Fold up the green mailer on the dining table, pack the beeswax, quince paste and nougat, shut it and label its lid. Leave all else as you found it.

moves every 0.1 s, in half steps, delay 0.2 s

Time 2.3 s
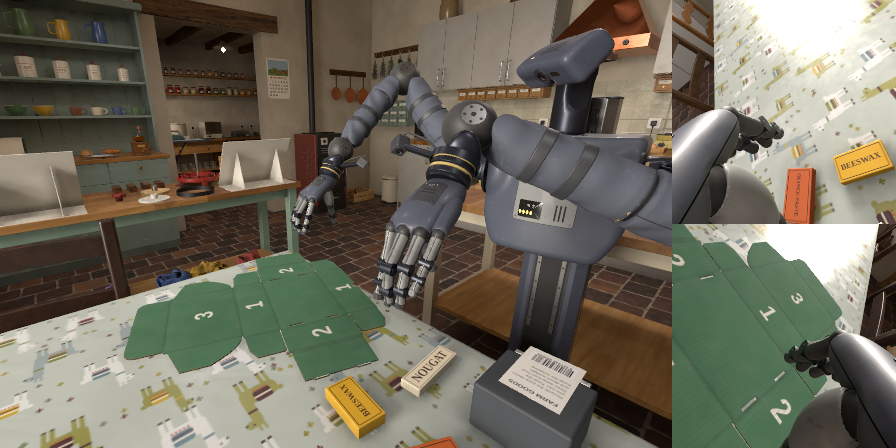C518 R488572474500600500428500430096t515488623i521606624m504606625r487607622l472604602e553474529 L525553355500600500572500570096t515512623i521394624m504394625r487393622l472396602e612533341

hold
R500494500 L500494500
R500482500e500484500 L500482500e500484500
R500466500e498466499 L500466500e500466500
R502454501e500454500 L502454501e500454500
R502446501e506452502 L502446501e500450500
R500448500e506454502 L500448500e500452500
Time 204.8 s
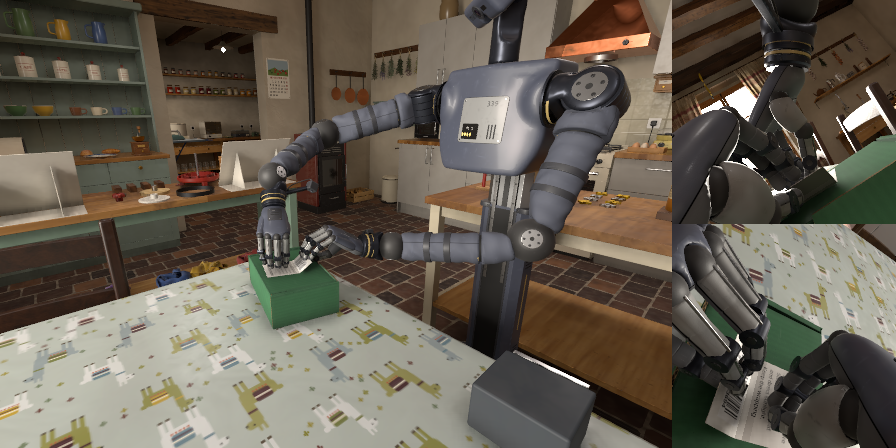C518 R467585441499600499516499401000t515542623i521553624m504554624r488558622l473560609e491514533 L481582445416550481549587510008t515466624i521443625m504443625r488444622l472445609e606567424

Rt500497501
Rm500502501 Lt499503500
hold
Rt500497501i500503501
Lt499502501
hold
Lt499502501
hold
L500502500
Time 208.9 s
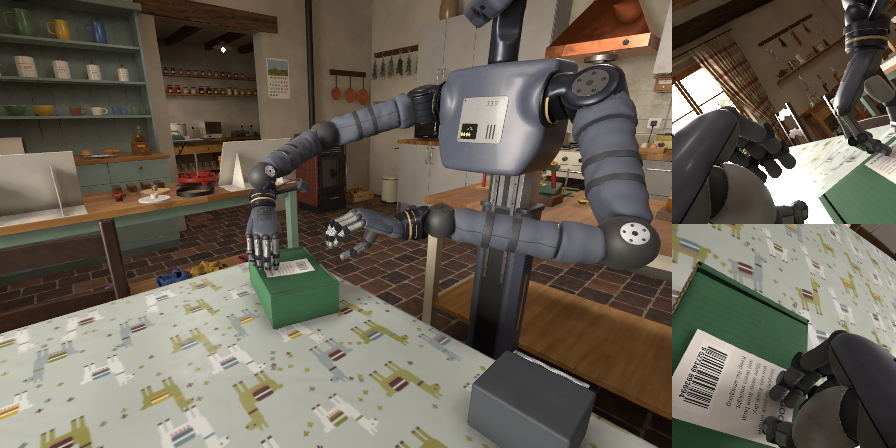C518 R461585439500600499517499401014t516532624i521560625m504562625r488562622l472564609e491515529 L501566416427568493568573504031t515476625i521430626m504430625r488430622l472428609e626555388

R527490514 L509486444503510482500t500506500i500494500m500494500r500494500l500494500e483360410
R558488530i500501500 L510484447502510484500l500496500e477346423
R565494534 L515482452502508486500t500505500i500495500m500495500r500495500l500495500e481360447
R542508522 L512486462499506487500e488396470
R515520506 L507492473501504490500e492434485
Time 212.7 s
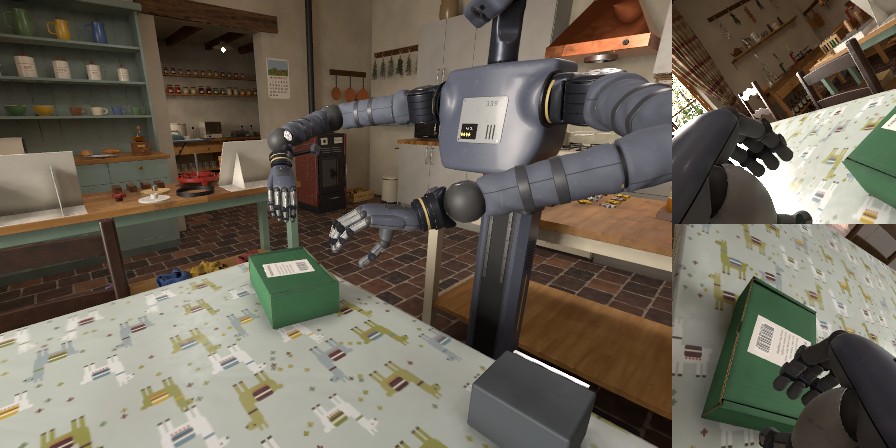C518 R467564478500600499516499401035t515522624i521572625m504572625r488573622l472574609e498502569 L506561397443582503582557497047t515484625i521422626m504422625r488422622l472420609e622508362

R482486545
R492494523
hold
R501500498
hold
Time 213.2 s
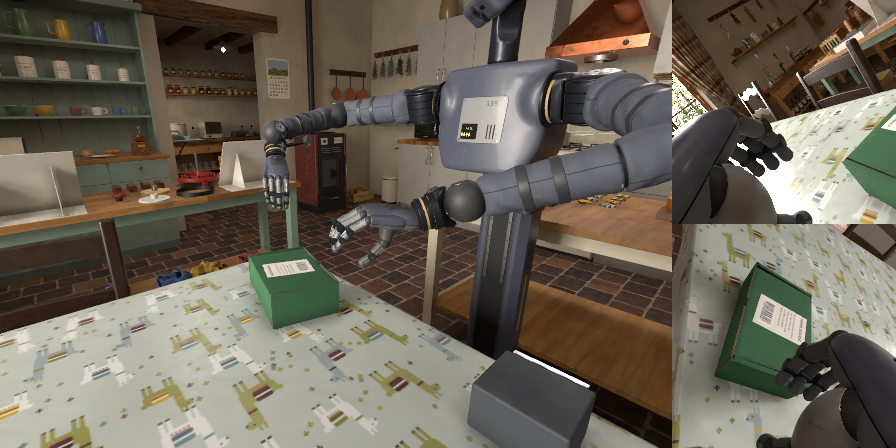C518 R461560494500600499516499401046t514517624i521577625m504578625r487578622l472580609e503499578 L506561397443582503582557497047t515484625i521422626m504422625r488422622l472420609e622508362

hold
hold
hold
hold
hold
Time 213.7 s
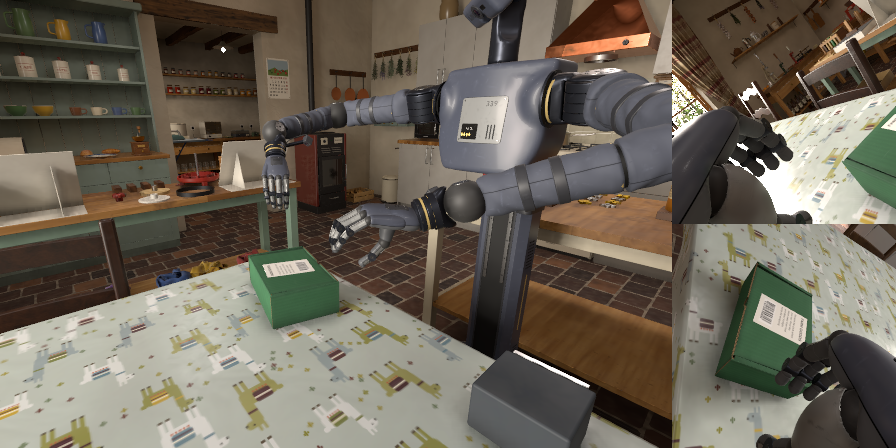C518 R461560493500600500516500401046t514517624i521577625m504578625r487578622l472580609e503500577 L506561397443582503582557497047t515484625i521422626m504422625r488422622l472420609e622508362

hold
hold
hold
hold
hold
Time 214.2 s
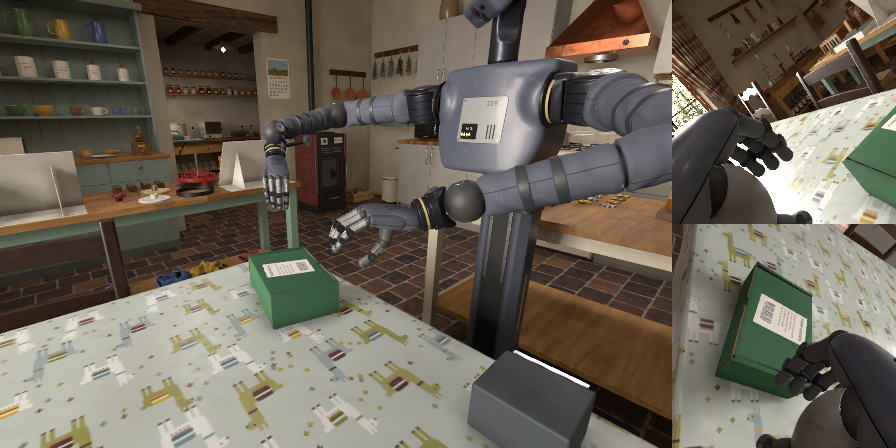C518 R461560493500600500516500401046t514517624i521577625m504578625r487578622l472580609e503500577 L506561397443582503582557497047t515484625i521422626m504422625r488422622l472420609e622508362

done
